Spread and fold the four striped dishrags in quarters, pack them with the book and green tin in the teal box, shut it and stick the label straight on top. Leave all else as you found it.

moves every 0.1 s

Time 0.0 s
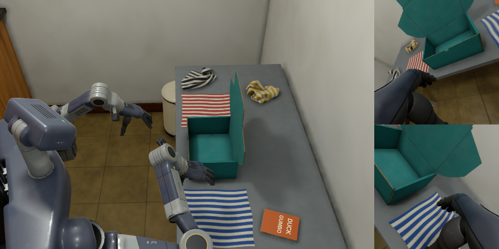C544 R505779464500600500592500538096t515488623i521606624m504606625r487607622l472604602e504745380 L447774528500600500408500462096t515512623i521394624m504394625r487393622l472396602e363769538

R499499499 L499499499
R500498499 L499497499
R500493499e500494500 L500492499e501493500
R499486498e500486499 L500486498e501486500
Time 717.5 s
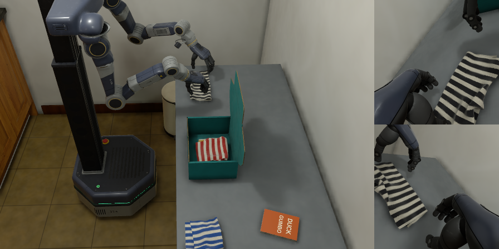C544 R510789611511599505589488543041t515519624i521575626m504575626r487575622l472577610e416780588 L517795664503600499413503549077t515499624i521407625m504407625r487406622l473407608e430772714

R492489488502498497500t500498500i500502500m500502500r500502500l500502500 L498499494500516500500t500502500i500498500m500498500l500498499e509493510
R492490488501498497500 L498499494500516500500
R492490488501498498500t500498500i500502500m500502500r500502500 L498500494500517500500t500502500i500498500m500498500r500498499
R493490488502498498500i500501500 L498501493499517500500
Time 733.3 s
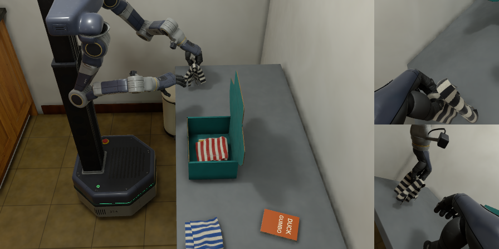C544 R484777599540587529570450551061t515509624i521585626m504585626r487586622l473588610e379776586 L507781649502600500400502505000t516459623i522444625m504445625r487449622l472448609e444765711

R490511507502498497500 L499516498500491500500
R490510506502498497500 L499515499500494500500
R491510506502498497500 L499515500
R492511506503498497500 L499514500
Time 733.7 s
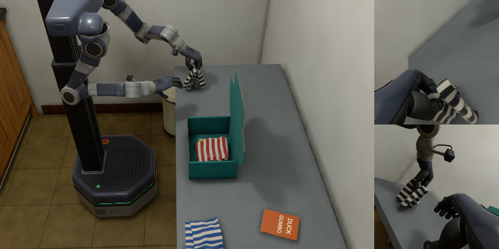C544 R480782602543584533566445552061t515509624i521585625m504585625r487586622l473588610e371772586 L507788648502600500400502498000t516459623i522444625m504445625r487449622l472448609e441768709

R492510505503498497500 L499513500
R493509504502499497500 L499512500
R493508503502499498500 L499511501
R494507502502499498500 L499509501
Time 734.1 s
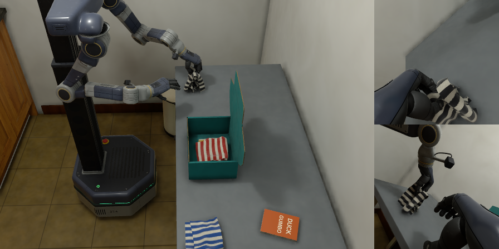C544 R477786604546581537563441551061t515509624i521585625m504585625r487586622l473588610e366769587 L507793648502600500400502498000t516459623i522444625m504445625r487449622l472448609e438770709

R495506502502499498500 L499508500e497501502
R496504502 L499506500
R496503502501500499500 L500504500
hold
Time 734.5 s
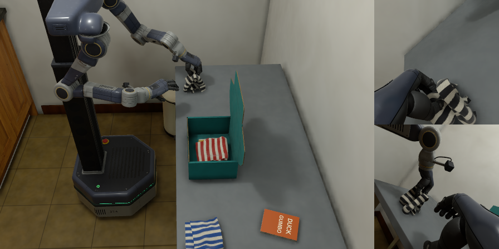C544 R476788605547579539561439550061t515509624i521585625m504585625r487586622l473588610e364767587 L507796648502600500400502498000t516459623i522444625m504445625r487449622l472448609e436770709

R499500500 L499500500
hold
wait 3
L499499500
L499495500
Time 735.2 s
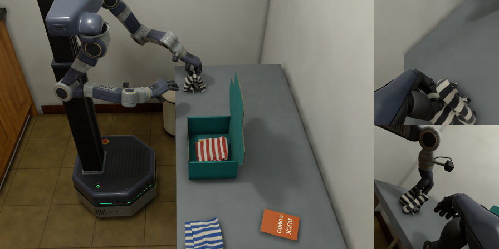C544 R476788605547579539561439550061t515509624i521585625m504585625r487586622l473588610e364767587 L507796648502600500400502498000t516459623i522444625m504445625r487449622l472448609e436770709

L499491500
L498487500
L497484500499500501500
L496482500
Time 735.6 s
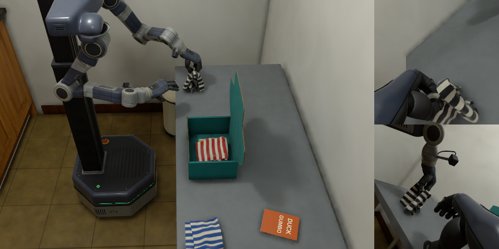C544 R476788605547579539561439550061t515509624i521585625m504585625r487586622l473588610e364767587 L506790648501600499400501498000t516459623i522444625m504445625r487449622l472448609e438769709

L495482500500500501500
L493485500
L492488500
L489491500
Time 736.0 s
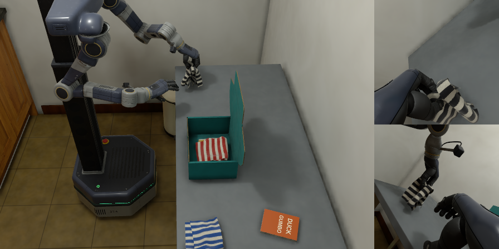C544 R476788605547579539561439550061t515509624i521585625m504585625r487586622l473588610e364767587 L503784648501600500400501498000t516459623i522444625m504445625r487449622l472448609e441768709

L485493500e499500502
L481495500
L479496499
L478497499
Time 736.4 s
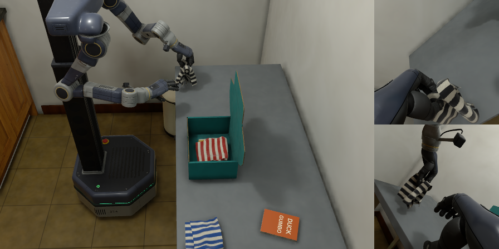C544 R476788605547579539561439550061t515509624i521585625m504585625r487586622l473588610e364767587 L495782648501600500400501498000t516459623i522444625m504445625r487449622l472448609e439769709

L479499499
L480500499
L481500500
L483501500
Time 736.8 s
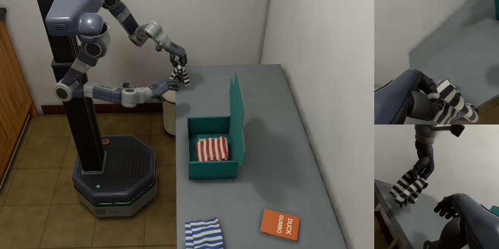C544 R476788605547579539561439550061t515509624i521585625m504585625r487586622l473588610e364767587 L487782648501600500400501498000t516459623i522444625m504445625r487449622l472448609e433772708

L485501500
L488501499
L492501500e498500501
L495501500
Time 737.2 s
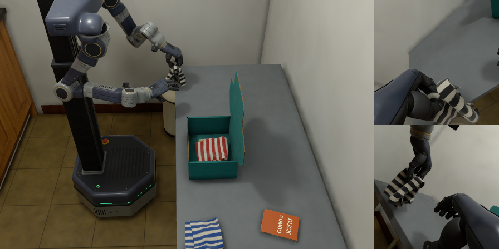C544 R476788605547579539561439550061t515509624i521585625m504585625r487586622l473588610e364767587 L483782648501600500400501498000t516459623i522444625m504445625r487449622l472448609e430774708

hold
hold
hold
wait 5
L499500500
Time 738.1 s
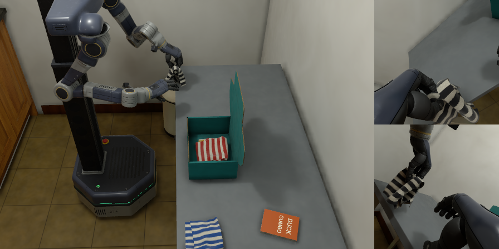C544 R476788605547579539561439550061t515509624i521585625m504585625r487586622l473588610e364767587 L483782648500600500400500498000t516459623i522444625m504445625r487449622l472448609e430774708

L499502500
L499504500
L499505500
L499506500500499500500
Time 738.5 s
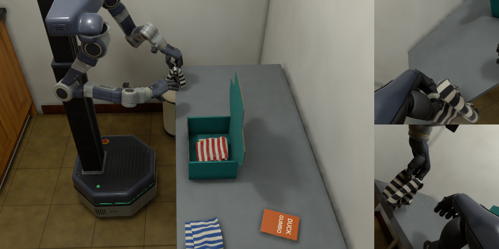C544 R476788605547579539561439550061t515509624i521585625m504585625r487586622l473588610e364767587 L483784648500600500400500498000t516459623i522444625m504445625r487449622l472448609e428774708

L499508500
L498509500
L498509500
L498509500
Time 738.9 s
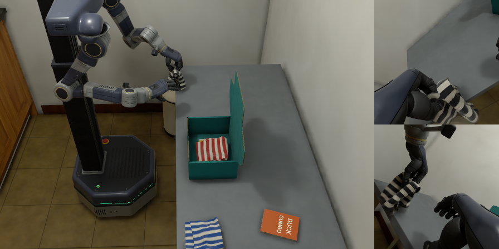C544 R476788605547579539561439550061t515509624i521585625m504585625r487586622l473588610e364767587 L482788648500600500400500497000t516459623i522444625m504445625r487449622l472448609e424776708

L498509500
L497509500
L496508501500500500500
L494508501
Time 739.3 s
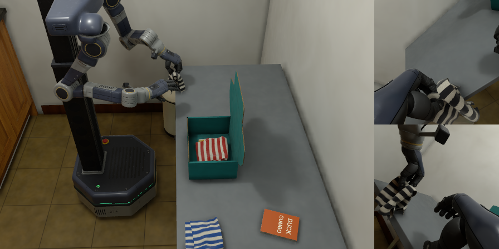C544 R476788605547579539561439550061t515509624i521585625m504585625r487586622l473588610e364767587 L481792648500600500400500497000t516459623i522444625m504445625r487449622l472448609e419777708

L493508500
L492508500
L492508500
L493508499
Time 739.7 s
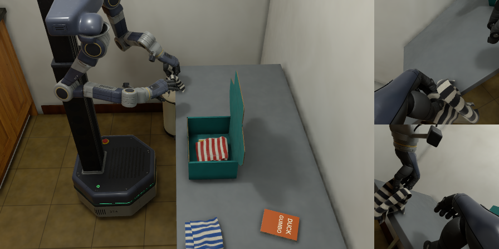C544 R476788605547579539561439550061t515509624i521585625m504585625r487586622l473588610e364767587 L478796648500600500400500497000t516459623i522444625m504445625r487449622l472448609e413778707

L494508499
L496509500
L498510501
L500510501
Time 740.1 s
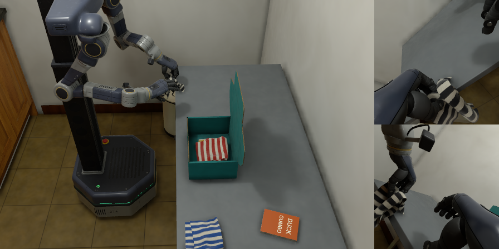C544 R476788605547579539561439550061t515509624i521585625m504585625r487586622l473588610e364767587 L477800648500600500400500497000t516459623i522444625m504445625r487449622l472448609e412778710

L500510500
L500509500
L501507500
L504504500
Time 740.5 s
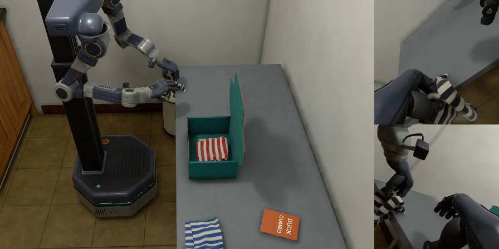C544 R476788605547579539561439550061t515509624i521585625m504585625r487586622l473588610e364767587 L478805648500600500400500497000t516459623i522444625m504445625r487449622l472448609e412777712

L506503500
L506502500
L505501500
L504500500
